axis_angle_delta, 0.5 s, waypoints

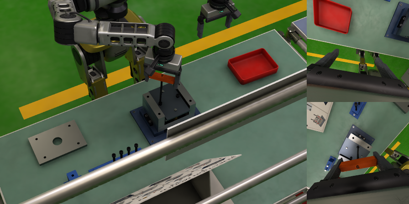R 488 -95 1161, 0 -1 -100, -78 -63 0, 89. L 370 221 1133, 0 0 -100, -11 -99 0, 110. Base. Camera 1295 -699 2374, -49 35 -80, 56 83 2

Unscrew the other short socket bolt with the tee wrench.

right position: 0.0 0.0 -0.5; rotation: 0.00 0.00 -1.00 35.5; gripper: 7.9
left position: 0.0 0.0 0.0
